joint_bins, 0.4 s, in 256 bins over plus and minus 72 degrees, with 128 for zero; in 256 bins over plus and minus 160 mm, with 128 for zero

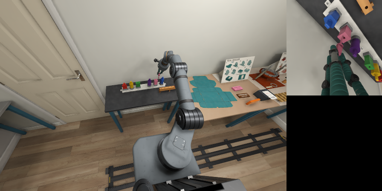R joints 41 -35 66 42 -9 53 65, 816 -152 207, 44 2 -90, -90 -3 -44, 21. Torso joints 873. Base. Head -9 52. Camera 14 157 880, 61 -10 -79, -16 -99 0

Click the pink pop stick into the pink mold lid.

121 133 133 123 126 128 131 20 128 128 128 128 128 128
